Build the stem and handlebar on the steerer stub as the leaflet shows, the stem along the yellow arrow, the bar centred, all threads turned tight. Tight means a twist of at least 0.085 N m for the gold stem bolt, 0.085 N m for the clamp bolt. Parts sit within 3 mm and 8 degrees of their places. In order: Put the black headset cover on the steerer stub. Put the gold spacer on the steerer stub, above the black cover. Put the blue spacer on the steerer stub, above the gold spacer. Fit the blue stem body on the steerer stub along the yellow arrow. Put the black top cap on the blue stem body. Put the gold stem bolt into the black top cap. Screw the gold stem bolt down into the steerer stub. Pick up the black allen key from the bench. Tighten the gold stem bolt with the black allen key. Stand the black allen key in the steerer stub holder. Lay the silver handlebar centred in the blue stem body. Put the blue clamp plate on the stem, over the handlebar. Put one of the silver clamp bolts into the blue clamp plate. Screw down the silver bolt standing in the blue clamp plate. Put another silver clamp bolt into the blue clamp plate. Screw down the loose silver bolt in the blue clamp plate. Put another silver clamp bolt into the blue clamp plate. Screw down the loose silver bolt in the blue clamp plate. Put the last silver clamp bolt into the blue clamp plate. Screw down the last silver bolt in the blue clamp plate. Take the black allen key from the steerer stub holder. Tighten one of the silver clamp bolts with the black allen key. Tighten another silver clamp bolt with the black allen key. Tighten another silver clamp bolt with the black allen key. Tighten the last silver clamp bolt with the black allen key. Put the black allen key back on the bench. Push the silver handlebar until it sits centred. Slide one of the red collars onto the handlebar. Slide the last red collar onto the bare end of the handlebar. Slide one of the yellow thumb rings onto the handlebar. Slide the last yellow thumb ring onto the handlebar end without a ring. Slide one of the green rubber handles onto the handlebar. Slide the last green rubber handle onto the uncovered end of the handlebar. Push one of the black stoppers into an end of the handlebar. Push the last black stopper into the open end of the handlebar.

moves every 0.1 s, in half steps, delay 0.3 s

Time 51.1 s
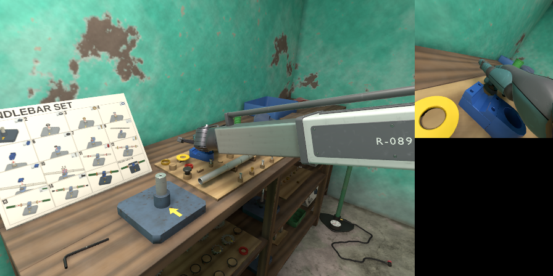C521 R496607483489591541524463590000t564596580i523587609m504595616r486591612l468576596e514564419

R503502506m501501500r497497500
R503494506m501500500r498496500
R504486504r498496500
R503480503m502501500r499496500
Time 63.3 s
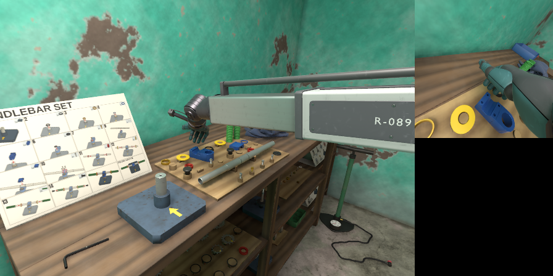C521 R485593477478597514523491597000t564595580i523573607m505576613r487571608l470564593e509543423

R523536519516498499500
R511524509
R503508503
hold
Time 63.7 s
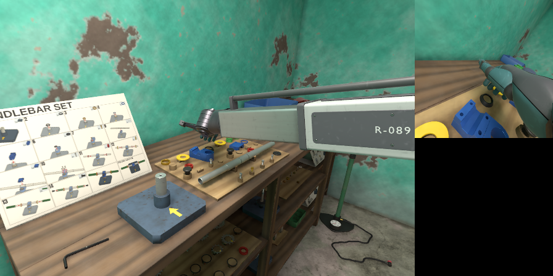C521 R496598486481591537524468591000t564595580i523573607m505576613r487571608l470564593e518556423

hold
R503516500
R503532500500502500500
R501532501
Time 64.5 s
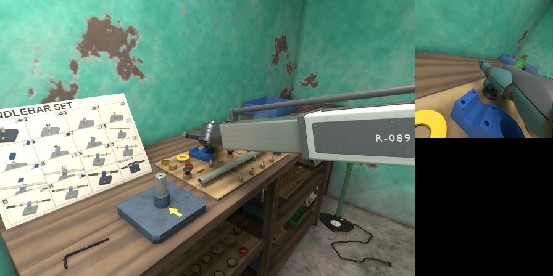C521 R497605487482590539525466591000t564595580i523573607m505576613r488572607l470564593e518562423

Rr499498502
Rr499497502
Rm499499501
Rm499498501r498496503
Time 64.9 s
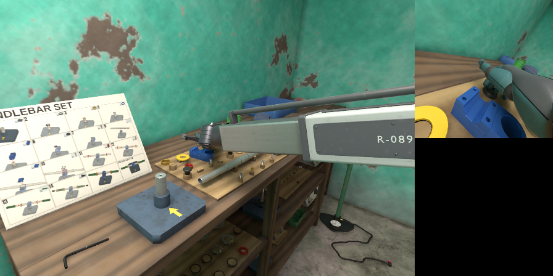C521 R497606486483590540524464590000t564595580i523573607m505577612r488573606l470564593e517563422

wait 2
R500522506496508504500r499496503
R498520507497516506500
R497520508496522507500r499495502
R497520508496526507500r499495502
R495522510497528506500r499494502
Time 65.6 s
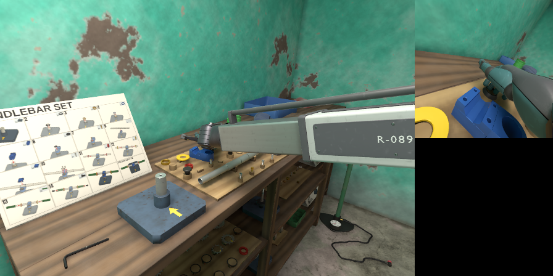C521 R497605487485590541527463589000t564595580i523573607m504576613r487573608l470564593e514563423

R495522510497528506500
R498522510496526507500r499493501
R500522508496520507500m501501500r499492500
R501522504496508507500r499491500
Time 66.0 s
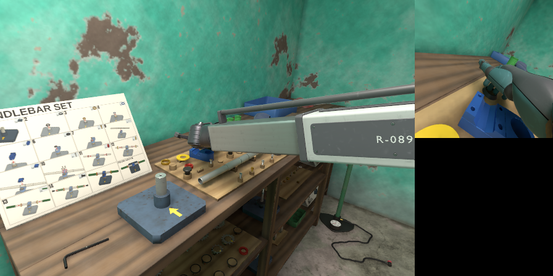C521 R496605488493590544543463582000t564595580i523573607m504575613r487574609l470564593e505564425

R501522501496496507500r499490499
R504522499497484506500
R504522496497476506500r499490499
R506522495497474508500r499490499
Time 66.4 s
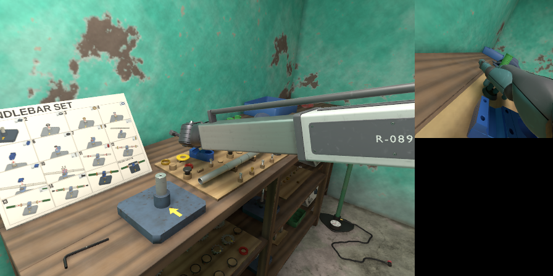C521 R496605489497590544551464578000t564595580i523573607m505576613r488574609l470564593e502563426

R507520496497474508500r499489499
R507522496497474506500
R507522496497474506500
R507522496496476507500r500490500
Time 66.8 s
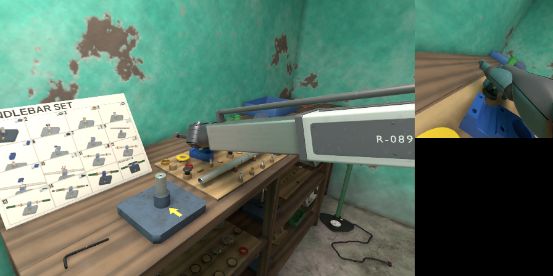C521 R497605488490590542536464586000t564595580i523573607m505576613r487572608l470564593e511563423

R509520497496478507500m499500500
R506522500496486507500
R503522500496494507500
hold
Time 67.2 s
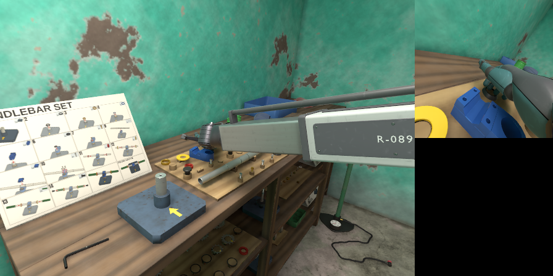C521 R497605486482590539518464591000t564595580i523573607m505576613r487570607l470564593e520563423

Rr501493501
hold
hold
R498514504497506506500r500494501
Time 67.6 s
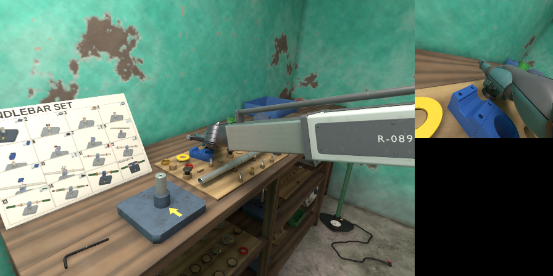C521 R498605486480590538514464592000t564595580i523573607m504576613r487569607l470564593e522563423

R496508504497512506500
R491506508497510506500r500495501
R488506511497506506500
R484508512r500497501
R481508515r500499501
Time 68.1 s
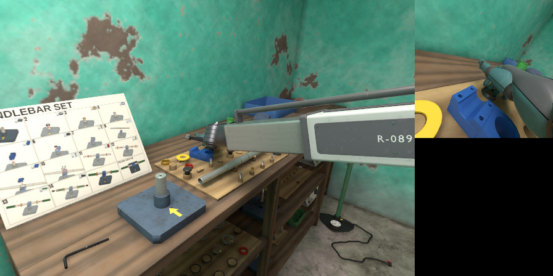C521 R498605487481590539519464591000t564595580i523573607m504576613r487569608l470564593e520562423

R481510518m501500500
R481510518
R482510516r501503501
R482510516r501504502
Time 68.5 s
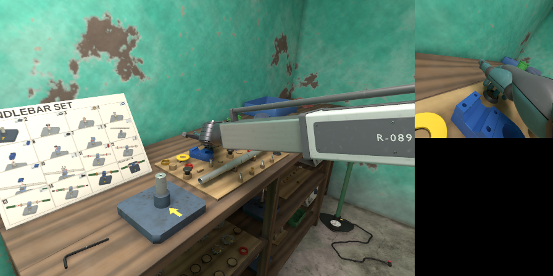C521 R495604489481590539521465591000t564595580i523573607m504575612r487565607l470564593e516562425

R482508519r501505502
R480506519r500508504
Rr500509504
R493506507r500511505
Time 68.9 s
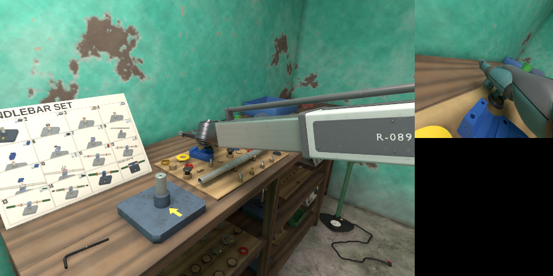C521 R492605492481590539521465591000t564595580i523573607m505576613r488563605l470564593e513562428

Rr500512505
Rr500514505
Rr500515505
Rr500515504
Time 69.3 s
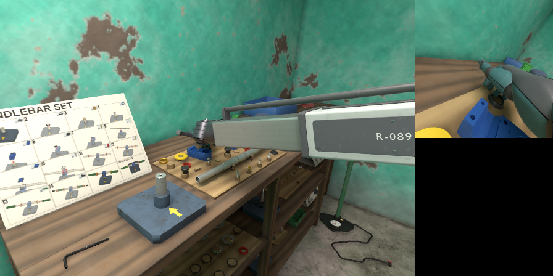C521 R491605493481590539522465591000t564595580i523573607m505576613r488565606l470564593e512562429

R497506506r500514504
hold
hold
hold
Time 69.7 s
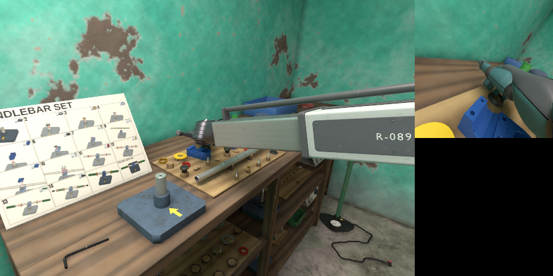C521 R490605493480590539522465591000t564595580i523573607m505576613r488570607l470564593e512563429

R498492507
R498478507
R500470506r500502501
R501468501r500492498
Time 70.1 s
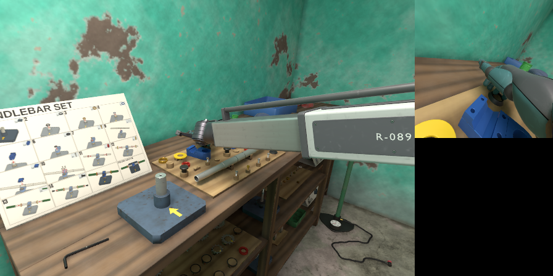C521 R490604493480590539522465591000t564595580i523573607m505576613r488576609l470564593e512562429

R500480500r500491497
R500494500r500493498
Rr500497499
hold
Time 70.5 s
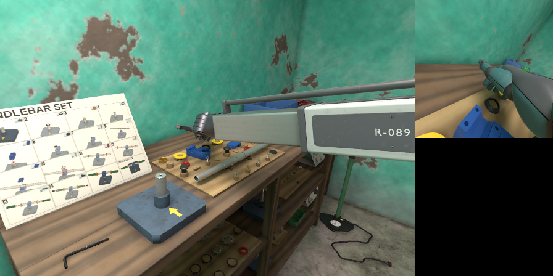C521 R490599494480590538521466592000t564595580i523573607m505576613r488576610l470564593e512557430

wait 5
R500476500
R500452500
R503442500
R501446501
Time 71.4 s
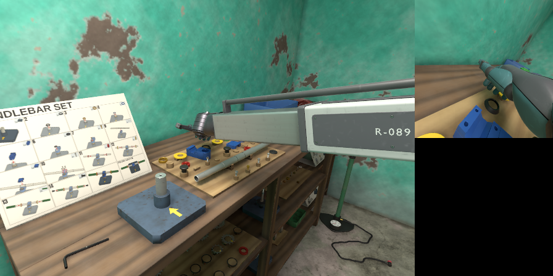C521 R490598494480590538521466592000t564595580i523573607m505576613r488572608l470564593e512555429

R501470501
R501490501
hold
hold
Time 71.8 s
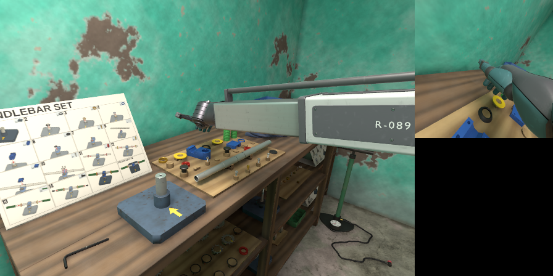C521 R490586494480590538521466592000t564595580i523573607m505576613r488572608l470564593e513546429

Rt503498502i500501502
Rt511478514i498508508m499492498r500496499
Rt505448532i496519513m499479491r500483494l501492498
Rt478422540i495525510m500468482r502470485l505483494
Rt445416529i495520504m502469477r503467475l510473483
